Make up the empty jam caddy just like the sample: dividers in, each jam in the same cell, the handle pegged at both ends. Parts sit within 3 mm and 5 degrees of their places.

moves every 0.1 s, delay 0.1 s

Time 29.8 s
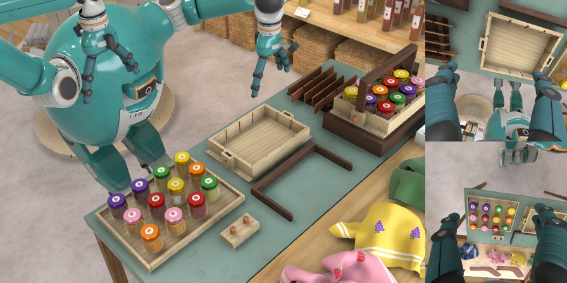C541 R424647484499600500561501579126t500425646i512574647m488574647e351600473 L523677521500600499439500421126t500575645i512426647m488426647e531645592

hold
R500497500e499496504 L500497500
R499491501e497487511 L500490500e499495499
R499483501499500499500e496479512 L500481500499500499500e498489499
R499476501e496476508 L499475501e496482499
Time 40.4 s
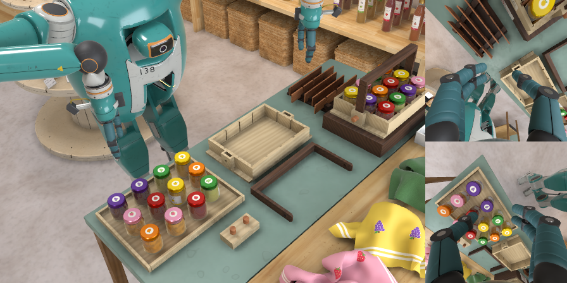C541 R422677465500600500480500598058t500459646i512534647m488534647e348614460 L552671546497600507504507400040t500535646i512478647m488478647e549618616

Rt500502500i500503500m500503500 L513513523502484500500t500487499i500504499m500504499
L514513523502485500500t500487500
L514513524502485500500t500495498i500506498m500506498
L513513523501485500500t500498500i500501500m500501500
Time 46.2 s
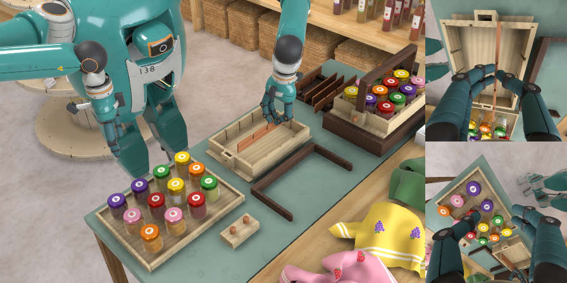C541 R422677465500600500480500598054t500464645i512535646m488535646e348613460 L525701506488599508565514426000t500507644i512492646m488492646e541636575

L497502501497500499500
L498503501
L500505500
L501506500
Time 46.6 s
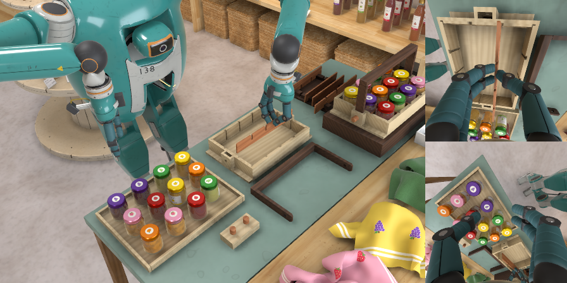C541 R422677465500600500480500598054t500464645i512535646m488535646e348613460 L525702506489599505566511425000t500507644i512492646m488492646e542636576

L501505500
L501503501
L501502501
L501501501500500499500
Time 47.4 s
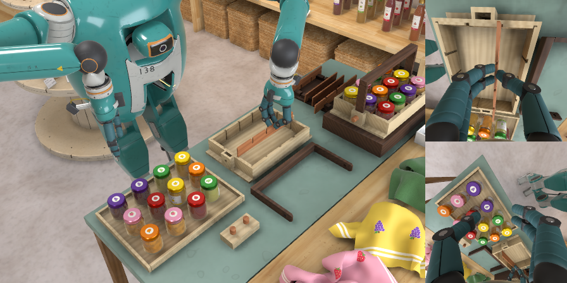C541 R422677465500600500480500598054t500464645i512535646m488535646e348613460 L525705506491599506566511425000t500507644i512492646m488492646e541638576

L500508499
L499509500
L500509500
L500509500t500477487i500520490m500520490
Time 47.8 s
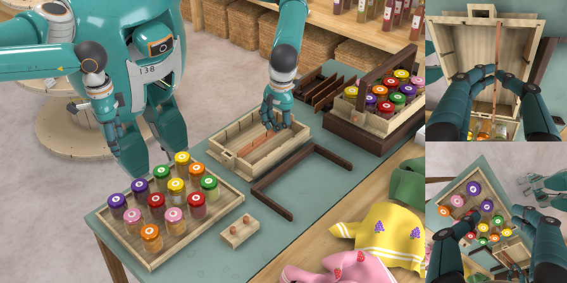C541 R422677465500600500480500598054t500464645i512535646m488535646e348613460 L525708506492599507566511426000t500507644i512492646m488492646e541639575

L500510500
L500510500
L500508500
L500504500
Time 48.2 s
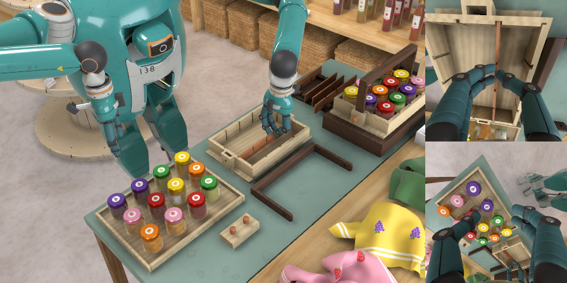C541 R422677465500600500480500598054t500464645i512535646m488535646e348613460 L525712506492599507566511426000t500507645i512493646m488493646e540641575

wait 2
L500500500t500482491i500515493m500515493
Lt500494497i500505498m500505498
Lt500501500i500499500m500499500
Lt500502500i500498500m500498500
Lt500503500i500497500m500497500
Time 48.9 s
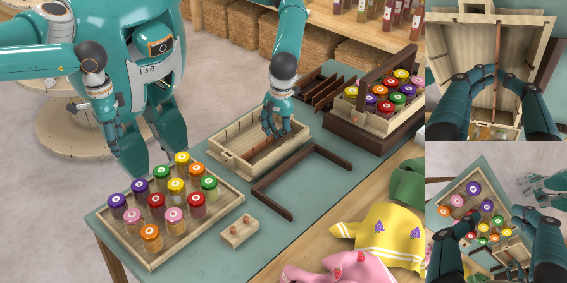C541 R422677465500600500480500598054t500464645i512535646m488535646e348613460 L525713506492599507566511426001t500509645i512491646m488491646e540642575

Lt500503500i500497500m500497500
hold
Lt500502500i500498500m500498500
Lt500502500i500498500m500498500
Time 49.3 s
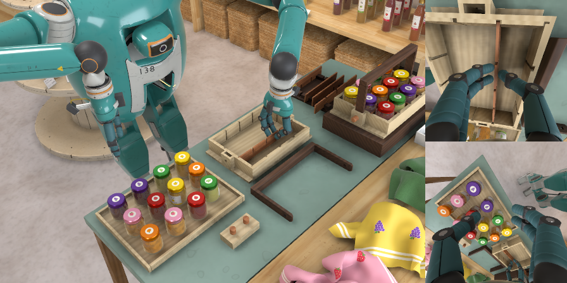C541 R422677465500600500480500598054t500464645i512535646m488535646e348613460 L525714506492599507566511426007t500512645i512488646m488488646e540642575

Lt500502500
L500499500
L500493500
L502485501t500501500
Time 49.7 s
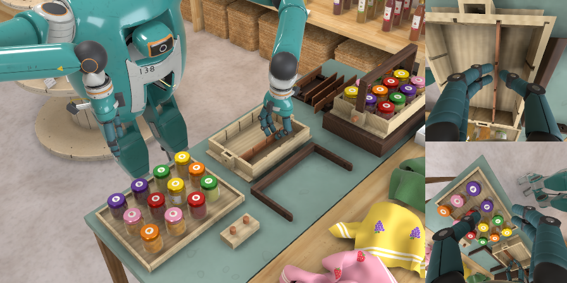C541 R422677465500600500480500598054t500464645i512535646m488535646e348613460 L525713506492599507566511426011t500514645i512487646m488487646e540642575

L509481508
L518481516
L528483525501499500500
L534486530
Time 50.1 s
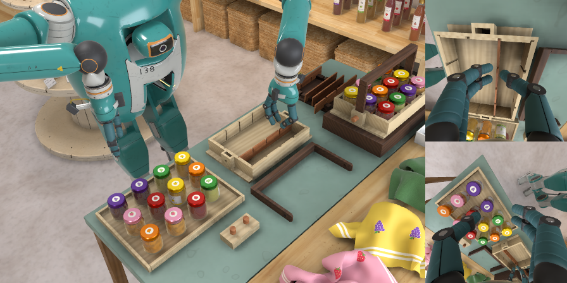C541 R422677465500600500480500598054t500464645i512535646m488535646e348613460 L530705510492599507566511426012t500515645i512487646m488487646e543638579

L537489532
L538491533
L538494533
L538496533501499500500
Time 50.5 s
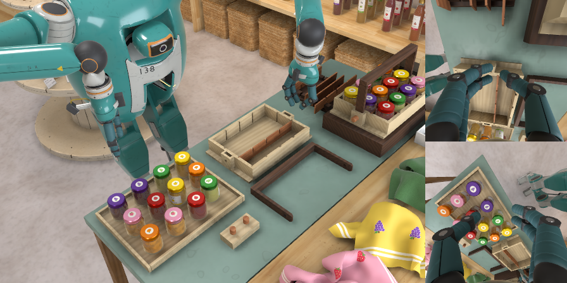C541 R422677465500600500480500598054t500464645i512535646m488535646e348613460 L546700525492599508567511426012t500515645i512487646m488487646e548634593

L538499533
L538499533
L538500533
L538500533501499500500
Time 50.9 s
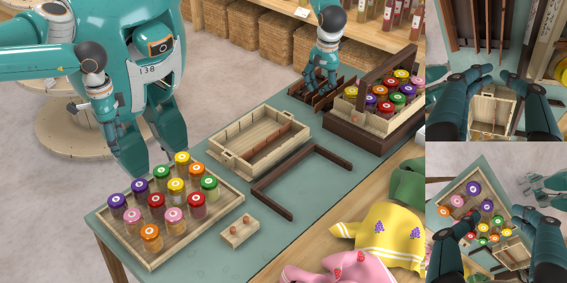C541 R422677465500600500480500598054t500464645i512535646m488535646e348613460 L563700540492599508567512427012t500515645i512487646m488487646e550632606

L538501532
L537500531
L532500528
L527500524
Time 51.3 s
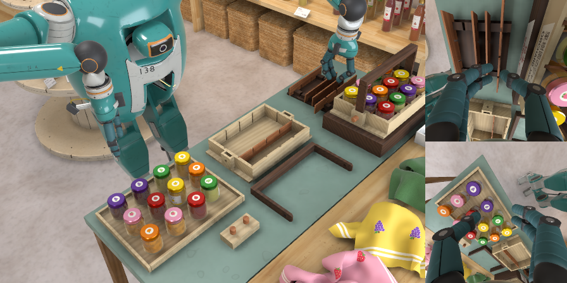C541 R422677465500600500480500598054t500464645i512535646m488535646e348613460 L579700554491599509568513428012t500515645i512487646m488487646e550631614

L520500517
L513500511500499500500
L506500506
L502500502
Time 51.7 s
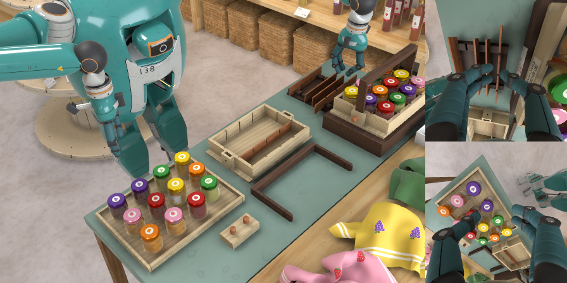C541 R422677465500600500480500598054t500464645i512535646m488535646e348613460 L586700561491599509568513428012t500515645i512487646m488487646e550631617

hold
hold
L500509500
L499518500501500500500
L499525500501500501500
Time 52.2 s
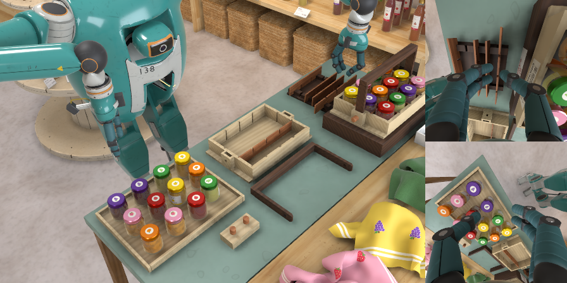C541 R422677465500600500480500598054t500464645i512535646m488535646e348613460 L586701561491599509568513428012t500515645i512487646m488487646e550631617

L500527499e500509493
L500523500
L500515499
L500509500
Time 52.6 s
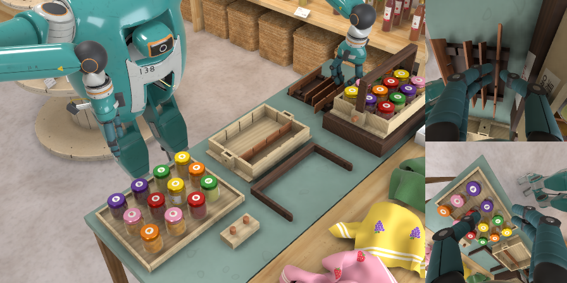C541 R422677465500600500480500598054t500464645i512535646m488535646e348613460 L586712561490599510568514428012t500515645i512487646m488487646e550635615

hold
hold
hold
Lt500496500i500504500m500504500
hold
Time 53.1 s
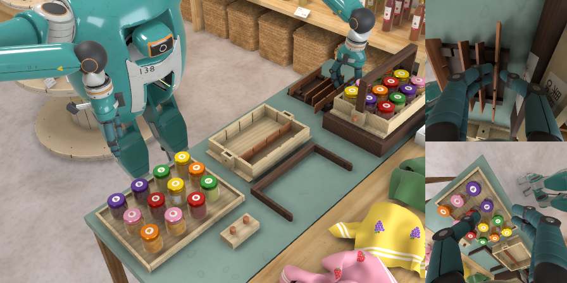C541 R422677465500600500480500598054t500464645i512535646m488535646e348613460 L586714561490599510568514428012t500515645i512487646m488487646e550636614

Lt500496500i500504500m500504500
Lt500496500i500505500m500504500
Lt500496500m500504500
Lt500498500i500505500m500505500
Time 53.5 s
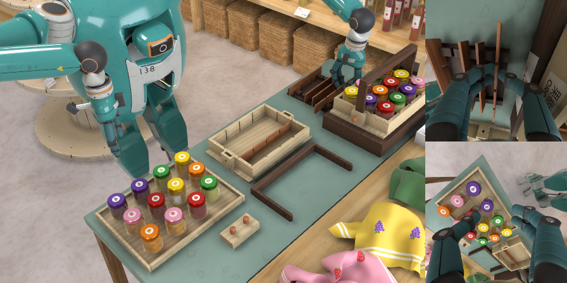C541 R422677465500600500480500598054t500464645i512535646m488535646e348613460 L586714561490599510568514428002t500510645i512491647m488491647e550636614

Lt500496498i500503498m500503498
Lt500486493i500511495m500510495
Lt500476487i500517491m500517491
Lt500475485i500519490m500519490
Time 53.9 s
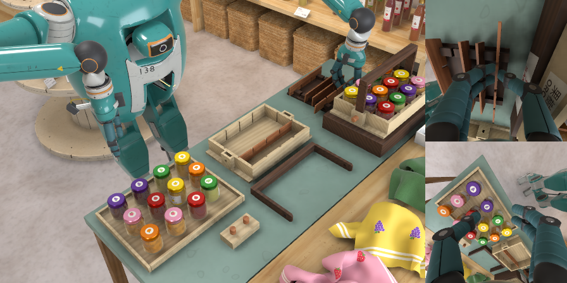C541 R422677465500600500480500598054t500464645i512535646m488535646e348613460 L586714561490599510568514428000t500509645i512493646m488493646e550636614

L500495500t500475485i500520490
L500487500m500520490
L497479498t500476486
L492473496
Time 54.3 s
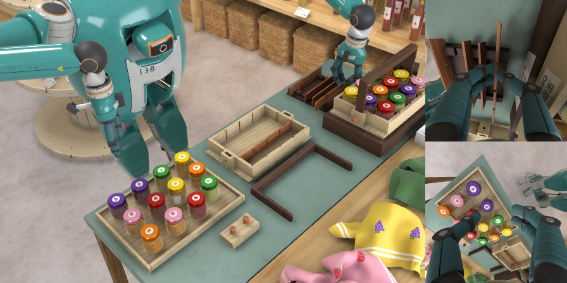C541 R422677465500600500480500598054t500464645i512535646m488535646e348613460 L586710561491599510568514428000t500508644i512493646m488493646e550635615

L482473489
L469478481500501501500
L459487475
L456493473
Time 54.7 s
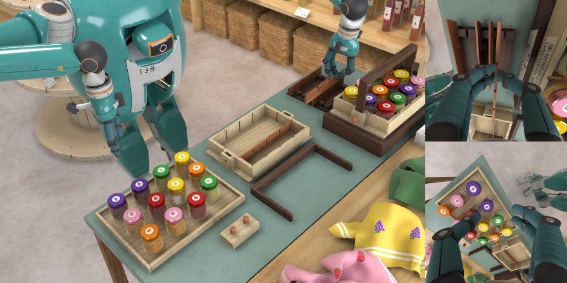C541 R422677465500600500480500598054t500464645i512535646m488535646e348613460 L576700555490599510568514428000t500508645i512493646m488493646e550630616

L455497472
L455499472499501501500
L455499472
L454500473
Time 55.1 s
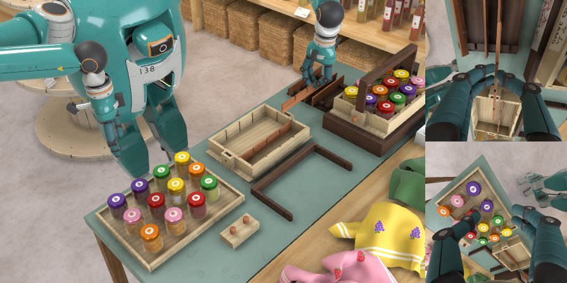C541 R422677465500600500480500598054t500464645i512535646m488535646e348613460 L557699542490599509567513427000t500508645i512493646m488493646e550630611

L454500473500501501500
L455500472e497502473
L456501472499500501500
L455502472499500501500
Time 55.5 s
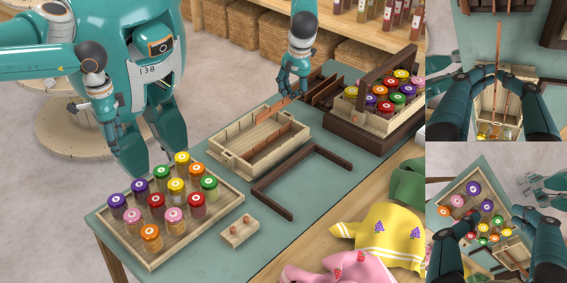C541 R422677465500600500480500598054t500464645i512535646m488535646e348613460 L537699530489599509566514426000t500508645i512493646m488493646e549632600

L458502475499501501500
L464504478
L472505482
L480505488
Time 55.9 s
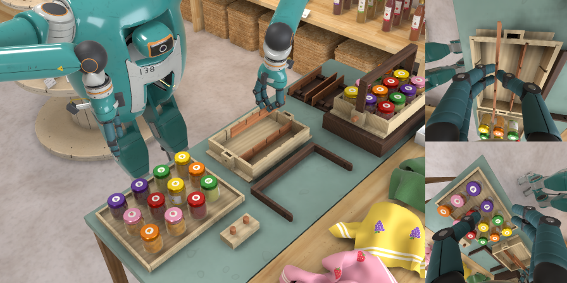C541 R422677465500600500480500598054t500464645i512535646m488535646e348613460 L520700519489599508565513426000t500508645i512493646m488493646e546634588

L489503493
L496501497
hold
L500500500
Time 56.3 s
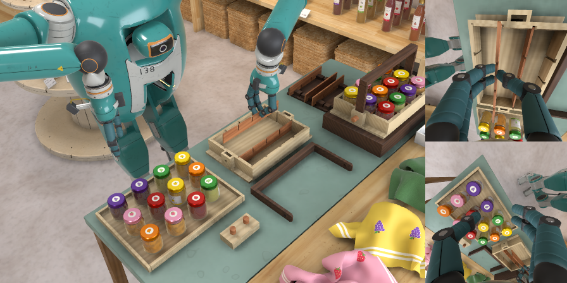C541 R422677465500600500480500598054t500464645i512535646m488535646e348613460 L516701516488599508566513426000t500508645i512493646m488493646e545636583

hold
L500501500499500500500
L499502500498500499500
L499503500498500498500
L500504501
L500505501
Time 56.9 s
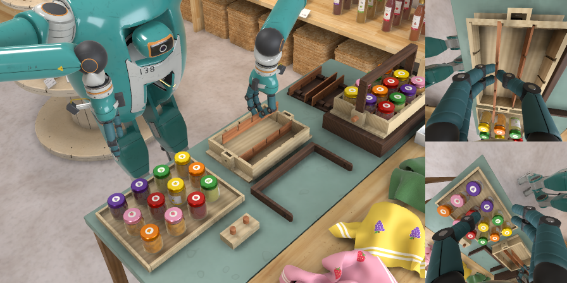C541 R422677465500600500480500598054t500464645i512535646m488535646e348613460 L515702516490599506566511425000t500508645i512493646m488493646e545636583

L500506500
L501505500
L502502501
L501501501
